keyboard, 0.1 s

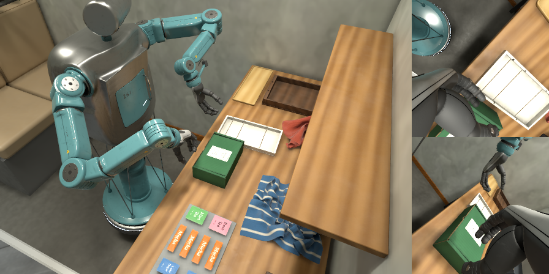R -61 777 684, 25 97 -8, 40 -3 92, 46, tips 15 16 124, 21 77 126, 4 77 125. L 54 799 980, 83 34 -44, 30 -94 -16, 45, tips 15 -17 124, 21 -77 125, 4 -77 125. Base. Camera 965, 0 71 70, 100 0 0

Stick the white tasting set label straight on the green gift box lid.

esc
